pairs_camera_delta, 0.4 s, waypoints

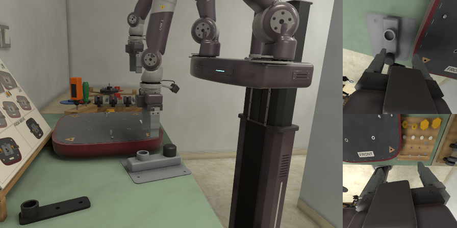R -170 -210 1211, -4 97 23, -40 -23 89, 94. L -69 51 822, -4 97 24, -36 -24 90, 73. Base. Camera 1156, 4 -97 -23

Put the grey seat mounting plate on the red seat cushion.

R: position x=+0 y=+0 z=+0 rotation rx=+0.1 ry=+0.0 rz=+0.0 | L: position x=+24 y=+22 z=-25 rotation rx=+0.0 ry=-4.2 rz=-0.9
